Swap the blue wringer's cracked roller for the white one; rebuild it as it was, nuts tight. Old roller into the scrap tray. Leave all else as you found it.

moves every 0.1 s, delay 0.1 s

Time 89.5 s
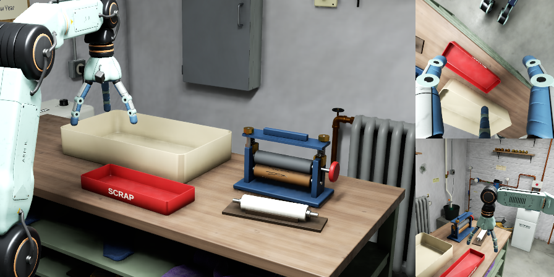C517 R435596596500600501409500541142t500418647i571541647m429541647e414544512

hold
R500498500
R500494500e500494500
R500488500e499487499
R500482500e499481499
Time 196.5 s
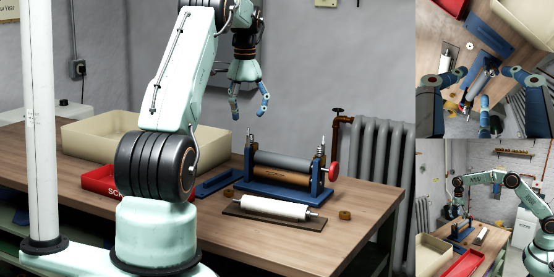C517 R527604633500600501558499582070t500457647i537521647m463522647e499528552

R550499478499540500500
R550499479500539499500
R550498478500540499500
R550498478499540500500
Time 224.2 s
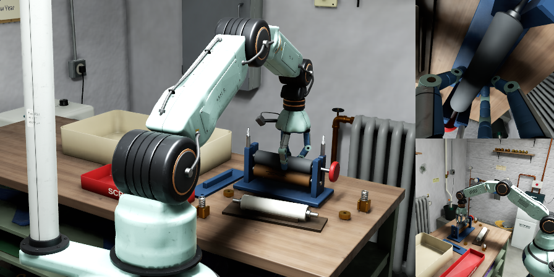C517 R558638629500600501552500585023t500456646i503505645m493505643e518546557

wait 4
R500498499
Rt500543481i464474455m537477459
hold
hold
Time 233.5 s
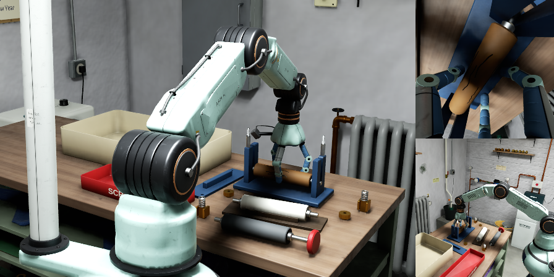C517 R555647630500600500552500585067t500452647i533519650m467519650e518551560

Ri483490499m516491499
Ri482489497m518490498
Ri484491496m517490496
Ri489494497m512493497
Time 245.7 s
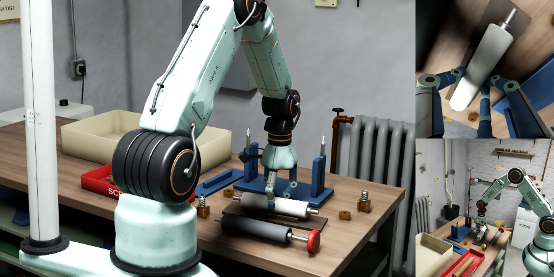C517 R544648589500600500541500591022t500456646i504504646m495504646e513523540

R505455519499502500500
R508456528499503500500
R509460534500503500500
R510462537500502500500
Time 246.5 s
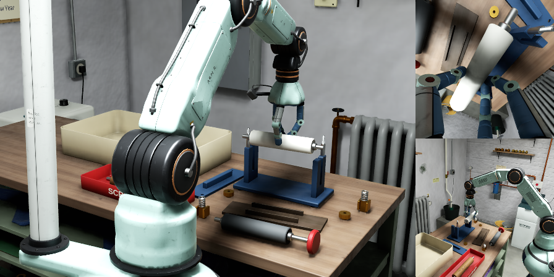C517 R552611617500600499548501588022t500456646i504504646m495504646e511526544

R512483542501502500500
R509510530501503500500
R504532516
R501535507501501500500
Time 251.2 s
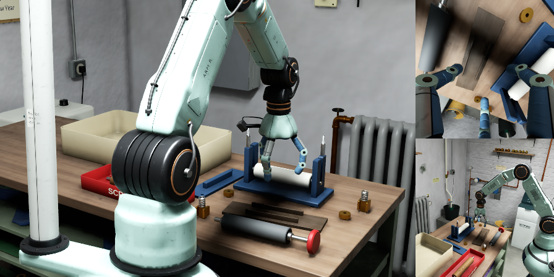C517 R543631590502600500553499585088t500447647i545526646m455526647e506514532

R485501452499500499500
R486506453
R487512459
R491518472
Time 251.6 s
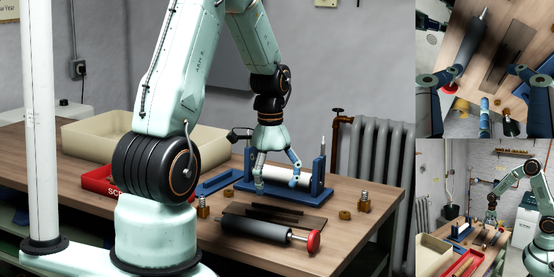C517 R537632568503600499552499585088t500447647i545526646m455526647e501506520

R496520486
R499514495
R499505499499501500500
hold
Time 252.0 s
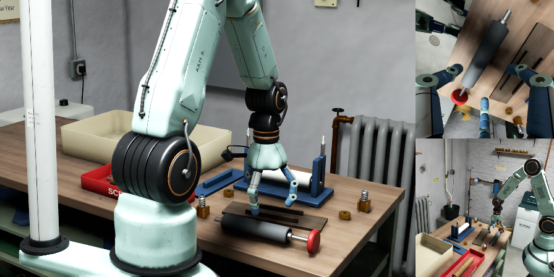C517 R534639560503600499552500585088t500447647i545526646m455526647e502507520

R500500500
hold
hold
hold
R501500501
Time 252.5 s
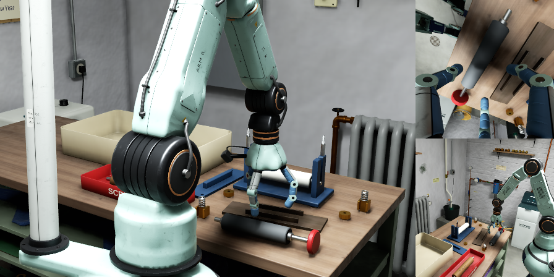C517 R534640560503600498553500585088t500447647i545526646m455526647e502507520

hold
hold
hold
R499510500500499500500
R499521499
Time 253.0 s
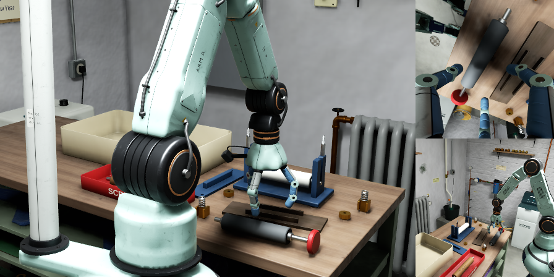C517 R534640560503600498553500585088t500447647i545526646m455526647e502507521

R499527500
R499527500
R499522500
R500516499
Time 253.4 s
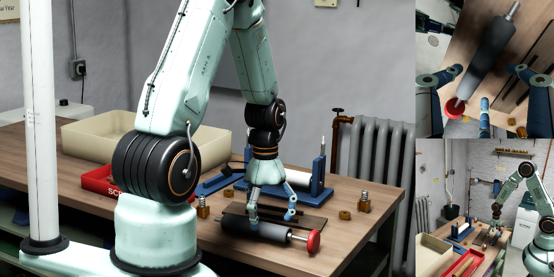C517 R534652560503600498552500585088t500447647i545526646m455526647e508513529

R500508500
hold
R500500500
hold
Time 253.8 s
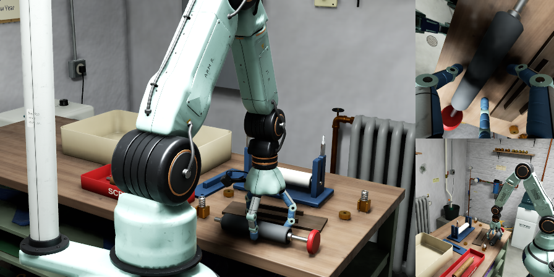C517 R534655560503600498552500585088t500447647i545526646m455526647e509515530

hold
hold
hold
R499500499
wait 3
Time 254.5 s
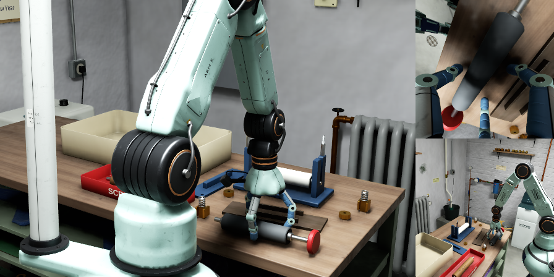C517 R534655560503600498552500585088t500447647i545526646m455526647e509514530

Rt500506500i482489500m519489500
Ri489493504m512493504
Ri489493504m512493504
Ri488493503m513493502
Ri484491500m516491499
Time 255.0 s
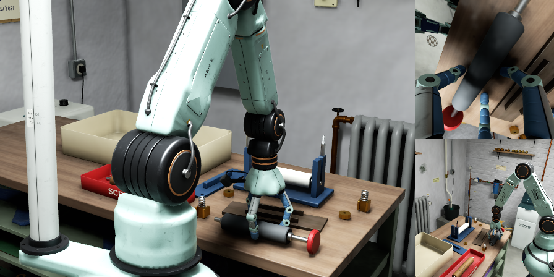C517 R534655560503600498552500585067t500453647i534519649m467519650e509514530

Ri482490498m518490498
Ri482490496m517490496
hold
Rm508495498
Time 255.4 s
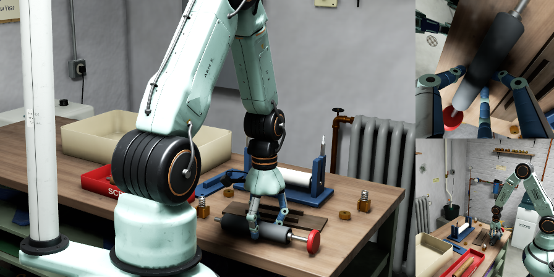C517 R534655560503600498552500585040t500453647i516509649m485509649e509514530

Ri492495497m509494497
Rt500501499i491494496m509494496
Rt500502499i491493496m509493495
Rt500500499i496497500m500499500
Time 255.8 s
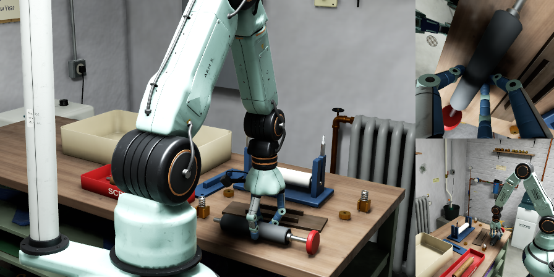C517 R534655560503600498552500585028t500451647i507505646m493504647e509514530

Rt500517497i484491488m517490488
R500499500t500534491i469482470m533482469
Rt500546482i460477449m541477449
Ri462478452m540477450
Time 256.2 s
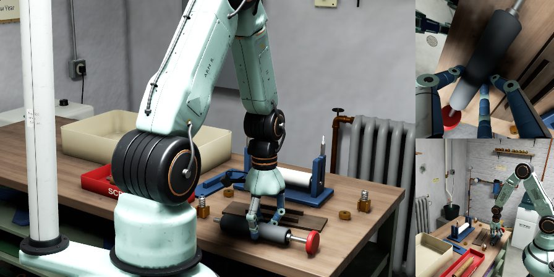C517 R534655560503600498552500585024t500453646i505503645m494503646e509515530

Rt500545482i461477452m541477451
R500499500
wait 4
R500498500
hold
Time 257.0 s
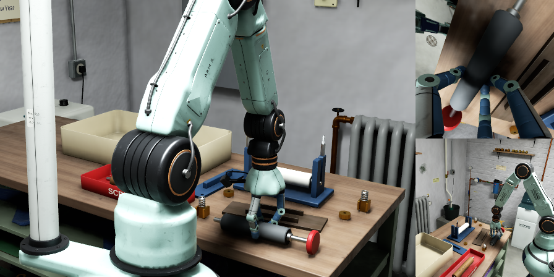C517 R534655560503600498552500585022t500454646i504503645m495503645e509515530

hold
hold
R500486500
R501473503
R504464513
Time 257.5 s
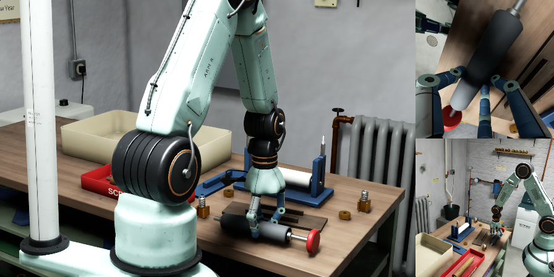C517 R534653560503600498552500585022t500454646i504503645m495503645e508513529

R508459524
R513462534
R515468541
R516472544
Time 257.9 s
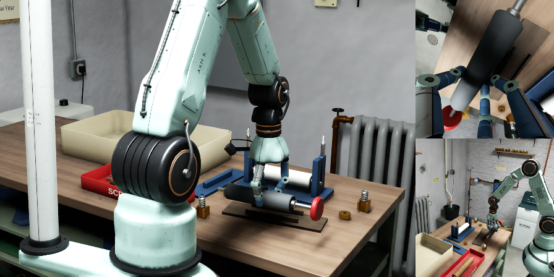C517 R538634572503600498552500585022t500454646i504503645m495503645e503509525

R516472545
R516473544501500501500
R516472545
R517472546
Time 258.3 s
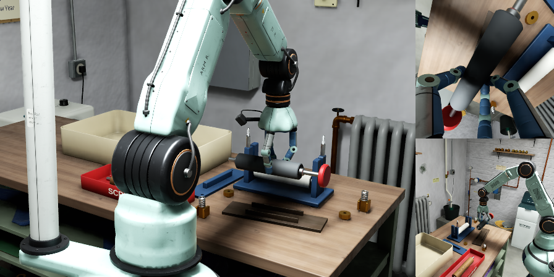C517 R544624589502600498552500585022t500454646i504503645m495503645e505512529

R517473545
R516473545
R516474545
R517483546
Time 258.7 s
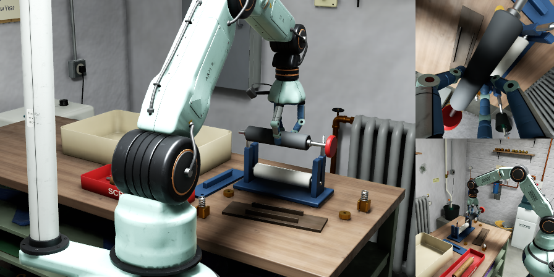C517 R551611609502600498552501585022t500454646i504503645m495503645e509521539

R517496546
R512519532
R506536517501500500500
R502534506
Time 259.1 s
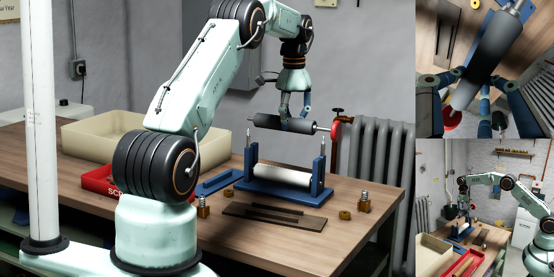C517 R557611627501600498552501585022t500454646i504503645m495503645e515538553

R501525501
R500513500
R500504500501500500500
hold
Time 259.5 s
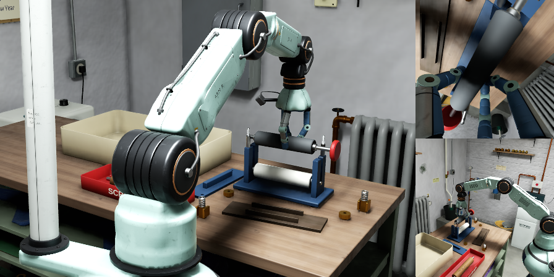C517 R558623629501600499552500585022t500454646i504503645m495503645e517542555

R500498499
R500499499
R500502499
R500505499
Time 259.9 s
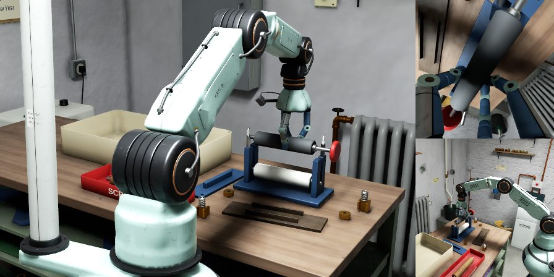C517 R558623629501600500552499585022t500454646i504503645m495503645e517542555

R500506500
R500506500
R500506500500499500500
R500506499
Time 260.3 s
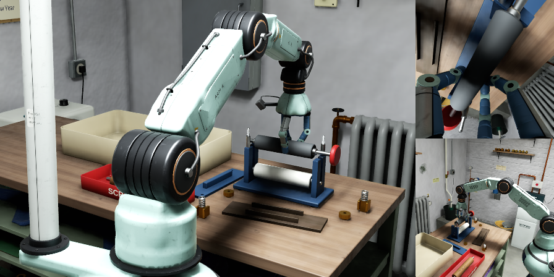C517 R558626629501600500552500585022t500454646i504503645m495503645e517543555

R500507499
R499507500
R499506500
R500507499
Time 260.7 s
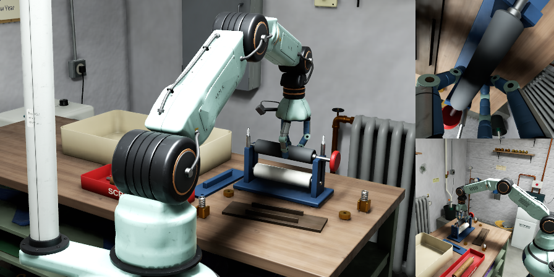C517 R558630629501600500552499586022t500455646i504504645m495504645e517544556

R500510499
R500512499
R499512499
R499509499
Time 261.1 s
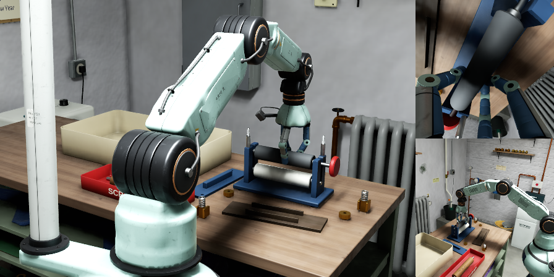C517 R558634629501600500552499586022t500455646i504504645m495504646e518545557

R499505499
hold
hold
R500500500t500534489i467480467m534479466
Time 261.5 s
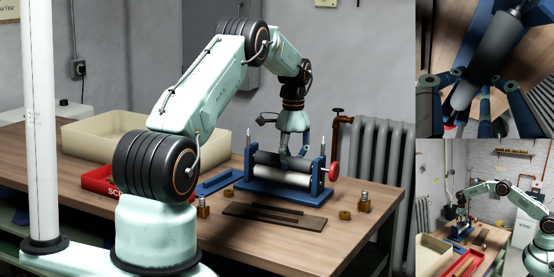C517 R558637629501600500552499586022t500455646i504504645m495504646e518546557

Rt500512498i487492491m514492491
R500499500t500499500i501500500m499500500
R500497500t500497500i502501500m498501500
R500489500t500495500i504502499m496502499
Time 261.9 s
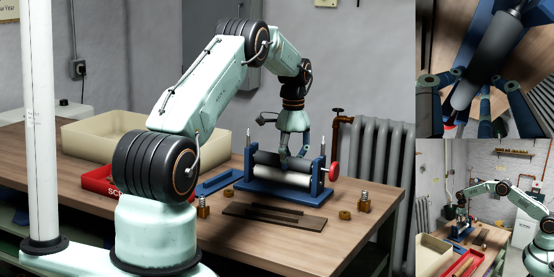C517 R558637629501600500552499586025t500454646i505505646m494505647e518547557

R500479499t500484500i524513500m477513500
R499475499t500474500i541522499m463521500
R500477500t500483500i536519500m466519500
R500485501t500496500i522512500
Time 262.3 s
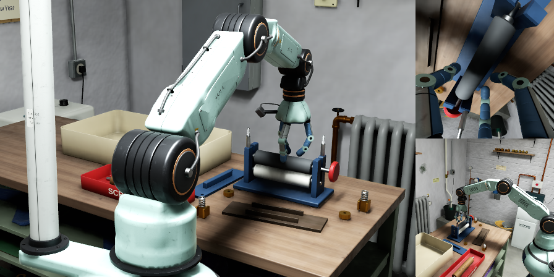C517 R558630629501600500552499586062t500438646i523515647m477515647e517544556

R500495500t500507500i508504500m491504499
Rt500510500
Rt500510500
Rt500510500
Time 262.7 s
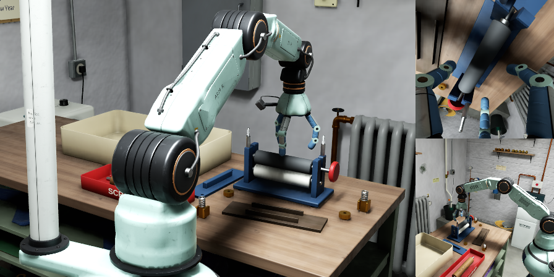C517 R558626629501600500552499586095t500436646i545526647m456526646e517542555

Rt500508500
R500501500
hold
R500501500
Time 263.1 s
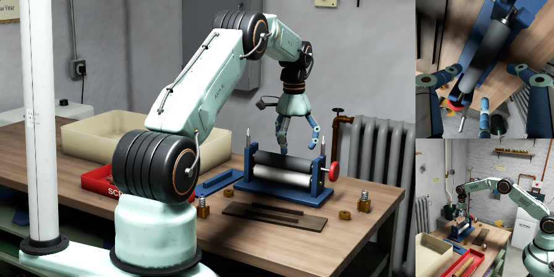C517 R558626629501600500552499586089t500447646i545526647m455526646e517543555

hold
hold
hold
R493494496500493500500t500505500i496497500m504497500
R484489490500485500500
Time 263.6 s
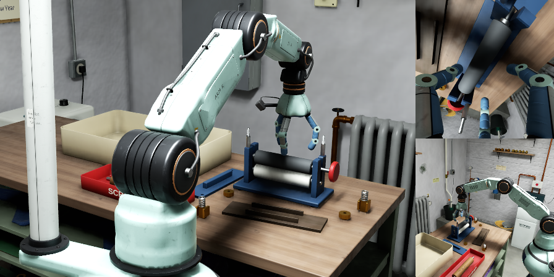C517 R558626629501600500551500586088t500448646i545526647m455526646e517543555

R473490482500477501500t500505500m504497500
R464495476500471501500t500505500i496498500m505498500
R460498474500468500500t500505500i496498500m504498500
R458499472499467500500t500501500i499500500m501500500
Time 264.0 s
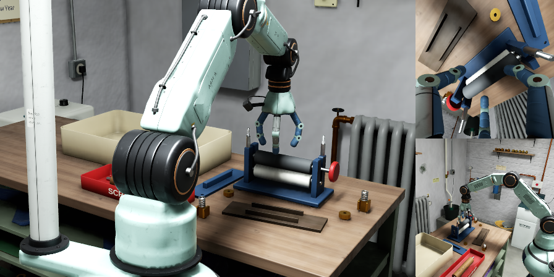C517 R545623620501600501515499599076t500454646i541523647m460523646e510530549

R458500473499466501500t500511498i485492497m514492497
R458501473499466501500t500501500i498499500m502499500
R459501473499467501500t500515497i482490495m518490495
R457500472499466501500t500496501i505503501m495503501
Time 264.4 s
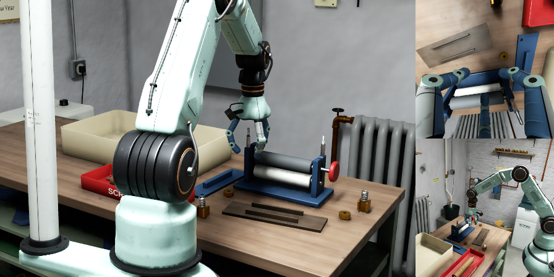C517 R524624607501600501458500591059t500461646i532519646m469518645e498515537

R457500472499466501500
R458501472500467501500
R459503473500472501500
R461508474499479500500
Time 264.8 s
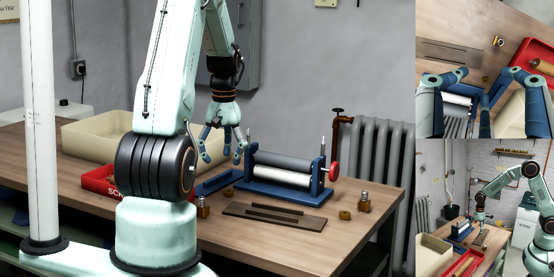C517 R508624596500600501423500564068t500458646i536521646m464521646e492509530

R467520478499489500500
R474530483
R485530490
R494525496
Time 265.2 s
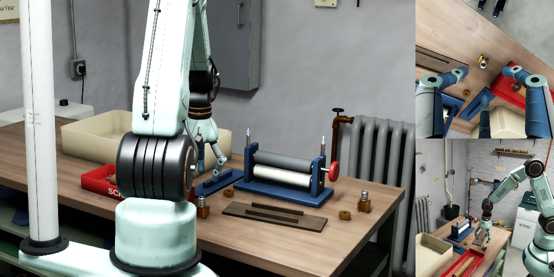C517 R494634587501600500415500552069t500457646i537522646m464521646e486507528

R499514499
R500504500
hold
hold
